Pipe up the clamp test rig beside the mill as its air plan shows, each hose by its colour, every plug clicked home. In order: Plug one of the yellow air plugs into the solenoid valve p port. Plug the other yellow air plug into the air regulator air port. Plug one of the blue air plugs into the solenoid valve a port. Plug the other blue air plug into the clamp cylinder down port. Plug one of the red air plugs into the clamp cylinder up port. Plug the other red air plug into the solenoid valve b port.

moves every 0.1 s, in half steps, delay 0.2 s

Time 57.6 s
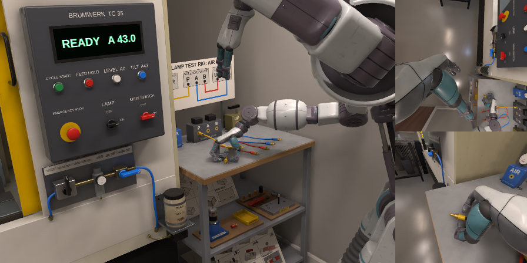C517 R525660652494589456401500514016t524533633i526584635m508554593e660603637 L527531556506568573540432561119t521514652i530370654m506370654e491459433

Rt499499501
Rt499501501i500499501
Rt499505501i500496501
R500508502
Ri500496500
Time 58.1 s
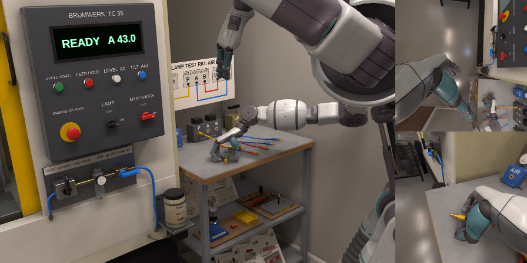C517 R525660652494590456401501514016t525533633i526583635m508554593e660603637 L527531555506568573540431561119t521514652i530370654m506370654e491459433

Rt499502500i501495500
hold
Rt498502500i500496500
Ri500496501
Rt498502501i500496501
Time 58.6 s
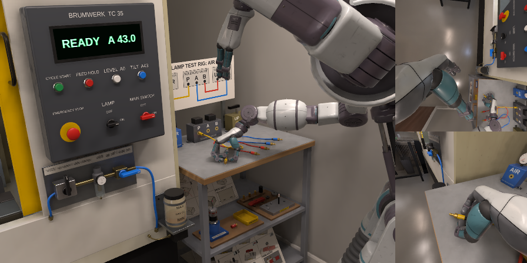C517 R525660653494590456401501514007t526538633i527576635m508554593e660603637 L527531555506568573540431561119t521514652i530370654m506370654e491460433

Rt499503501i501496501
Rt499504500i500495500
Rt499504500i500495500
Rt499503499i500497498m500500499
Rt500510495i502490494m500500496
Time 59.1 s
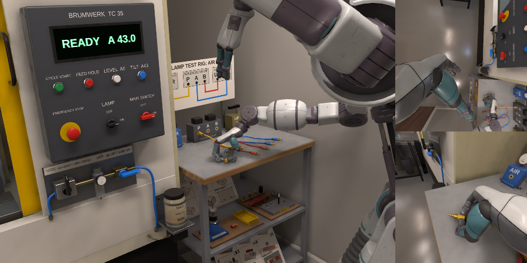C517 R525660653494590456401501514001t525541633i527570636m508554593e660603637 L527531555506568573540431561119t521514652i530370654m506370654e491459433

Rt501517491i503484489
R500504500t502518491i504483489m500500496
R498492500t501519491i502482490m500500496
R496478502498502500500m500500496
R493468505498516498500t502517492i503484491m500500496
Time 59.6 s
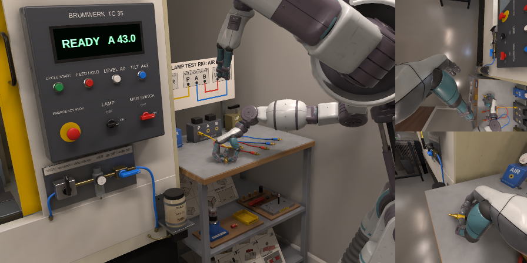C517 R525660653495590456401501514000t525542632i528569634m508554588e660603637 L527531556506568573540432561119t521514652i530370654m506370654e491459433

R491468507497530494500t502514493i501488493m501500496
R489474509497536492500t502510496i501491496m501500496
R487478512495538493500t502511495i502490495m500500496
R485482512495538493500t502514493i502488493m500500497
R483484512495538493500t503516492i503486492m500501498
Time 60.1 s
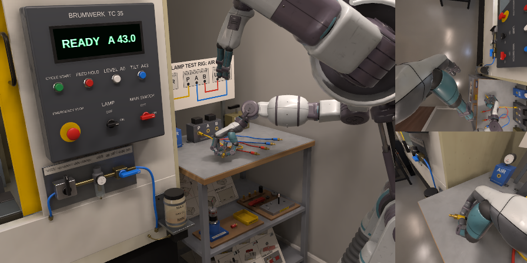C517 R523653654489589455406505534000t524542633i527569635m509554582e662601639 L527531556506568573540432561119t521514652i530370654m506370654e491459433

R480484515495538493500t503518491i503485491
R478486515495538493500t504520490i504483490m500501499
R476488515493538495500t503519490
R476488517493538495500
R474490517493538495500
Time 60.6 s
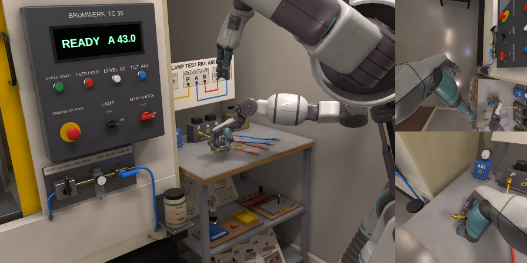C517 R517649658479587455423514563000t524542633i527569635m509556579e661603637 L527531556506568573540432561119t521514652i530370654m506370654e491459433

R472490518493536495500
R472494518493536495500
R472494520493538495500
R470496520493538495500
R469498522492538497500
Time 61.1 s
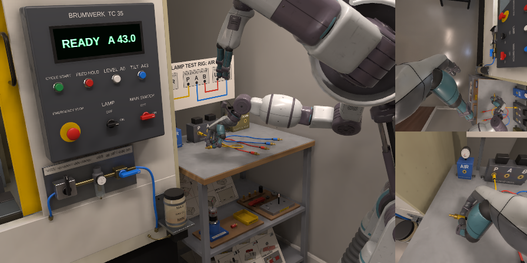C517 R510646663468585458449522583000t524542633i527569635m509556578e653610632 L527531556506568573540432561119t521514652i530370654m506370654e491459434

R469498522492538497500
R466498520492538499500
R466498520494538499500
R466502520494538499500
R467502522492538499500
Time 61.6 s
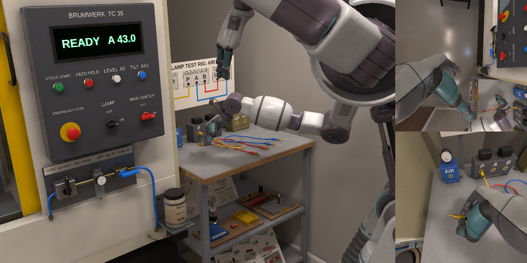C517 R501645669456582464480530593000t524542633i527569635m509556578e640616627 L527531556506568573540432561119t521514652i530370654m506370654e491459434

R467504522492538501500
R467504522492538501500
R467504522492538501500
R467504522492538501500
R466504520494538503500
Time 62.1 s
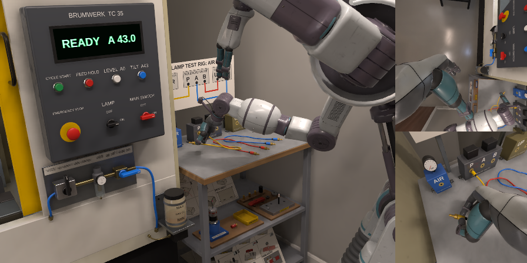C517 R493646676444579474511538592000t524542633i527569635m509556578e625621621 L527531556506568573540432561119t521514652i530370654m506370654e491459434

R468506520494538503500
R468508520494538503500
R468508520493538505500t504519490
R470508520495538505500
R474508519495538505500e447494481
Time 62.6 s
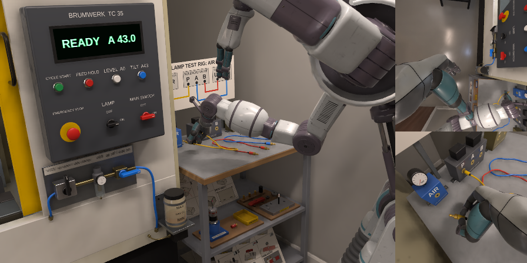C517 R484647682436576489539545580000t524542633i527569635m509556578e609623614 L527531556506568573540432561119t521514652i530370654m506370654e491459434

R472508518495538505500e447492483
R474510517495538507500
R476512517495538507500
R478510515497538506500
R480508515497536506500
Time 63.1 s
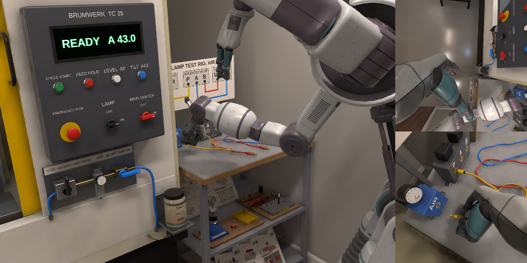C517 R477649688431572508560552560000t524542633i527569635m509556578e595621609 L527531556506568573540432561119t521514652i530370654m506370654e491459434

R482510514499528504500
R486508514498518502500
R491506509500510502500
Rt504518490i503485491
Rt503514493i502488494m500501499
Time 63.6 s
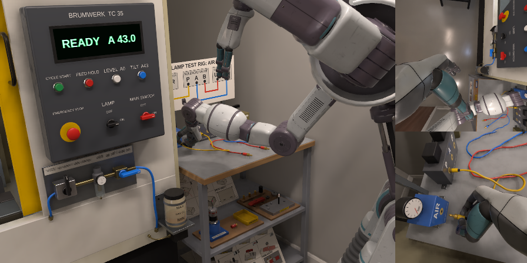C517 R473651693431569522570556543000t524542633i527569635m509556578e584619605 L527531556506568573540432561119t521514652i530370654m506370654e491459434

Rt503510495i501492496m500501498
Rt503509496i501493497m500500499
hold
Rm500499501
hold
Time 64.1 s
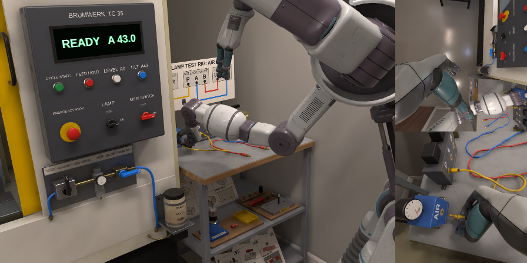C517 R473651693431569524571556543000t526542633i527569636m509556577e583619605 L527531556506568573540432561119t521514652i530370654m506370654e491459433

hold
hold
hold
hold
hold
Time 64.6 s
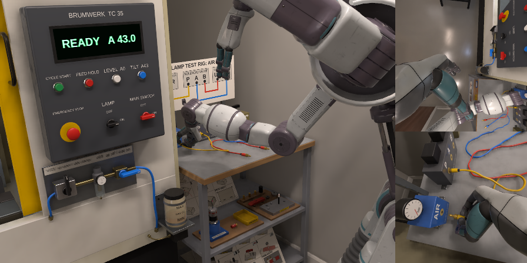C517 R473651693431569524571556543000t526542633i527569636m509556578e583619605 L527531556506568573540432561119t521514652i530370654m506370654e491459433

hold
hold
hold
hold
hold
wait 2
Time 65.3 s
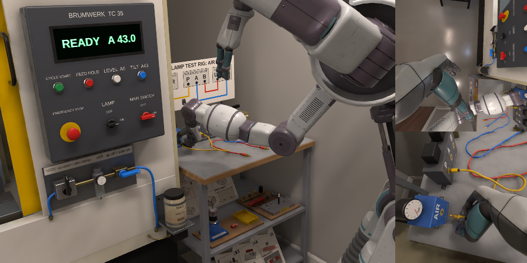C517 R473651693431569524571556543000t526543633i527569636m509556578e583619605 L527531556506568573540432561119t521514652i530370654m506370654e491459433

hold
hold
hold
hold
hold
Rt500508496m500500501
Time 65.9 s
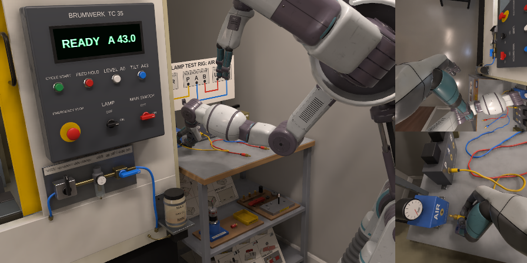C517 R473651693431569524571556543000t526543633i527569636m509556578e583619605 L527531556506568573540432561119t521514652i530370654m506370654e491459433

hold
hold
hold
hold
hold
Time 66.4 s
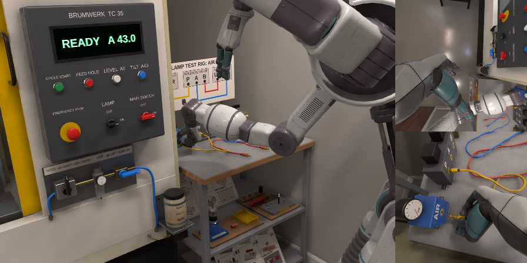C517 R473651693431569524571556543000t526543633i527569636m509556579e583619605 L527531556506568573540432561119t521514652i530370654m506370654e491459433

R497500506
R494502515
R493502521
R492502519
R496502513
hold
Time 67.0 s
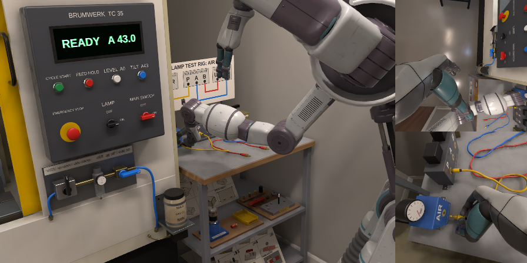C517 R472652695431569523571556543000t525543633i527569636m509556579e582617606 L527531556506568573540432561119t521514652i530370654m506370654e491459433

hold
hold
hold
hold
hold
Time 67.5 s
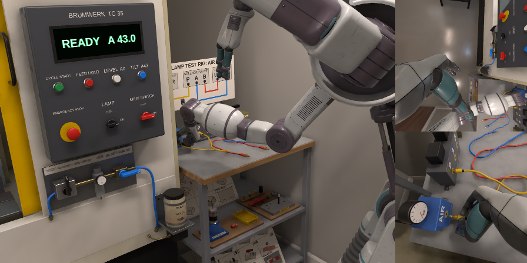C517 R471652697431569524571556543000t525543633i527569636m509556579e581616607 L527531556506568573540432561119t521514652i530370654m506370654e491459433

hold
R500496502
R502494504
R503492506
R502492504
hold
Ri502492495
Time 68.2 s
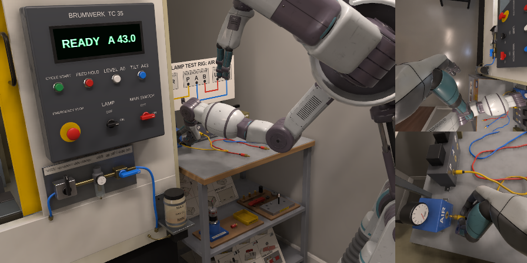C517 R472651698431569524571556543000t525542633i527570636m509556579e581616607 L527531556506568573540432561119t521514652i530370654m506370654e491459433

R500500500
hold
hold
hold
hold
hold
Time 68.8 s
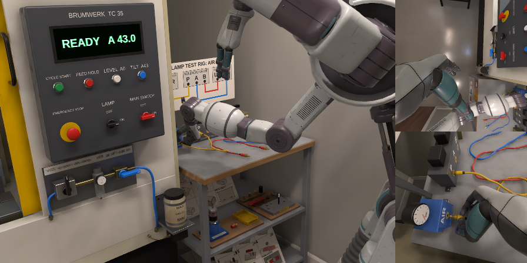C517 R472650698431569524571556543000t525542633i528570636m509556579e581616607 L527531556506568573540432561119t521514652i530370654m506370654e491459433

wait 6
R498500502
R499500504
R497500504
R497500504
R497500504
R497498506
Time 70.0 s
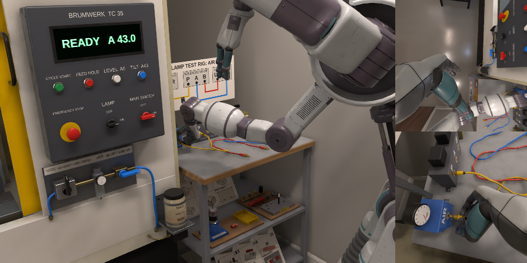C517 R471650699431569524571556543000t525542633i528570636m509556579e581615608 L527531556506568573540432561119t521514652i530370654m506370654e491459433

R497498506
R497498506
R499500504
R499498506
R495498511t502510496i502489494
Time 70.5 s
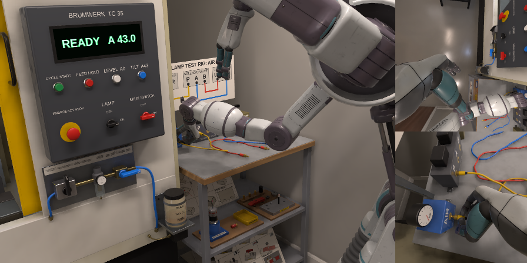C517 R470650700431569523571556543000t525543633i528570636m509556579e579614608 L527531556506568573540432561119t521514652i530370654m506370654e491459433

R492498513t502512494i502487492
R491500511t503514493i502485491
Rt504516492i503484489
Rt504517491i503482488
Rt504518490i502481487
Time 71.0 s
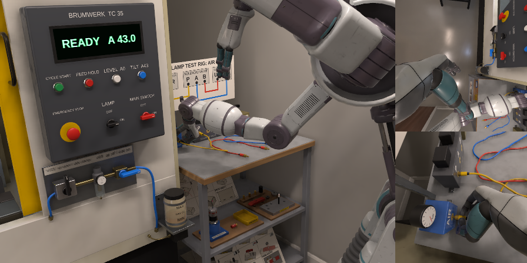C517 R470650702431569523571556543000t524543633i528570636m509556579e578613609 L527531555506568573540432561119t521514652i530370654m506370654e491459433

Ri504481488
Rt504518491
hold
Rt503514493i502485491
R500502502t501505498i501495497
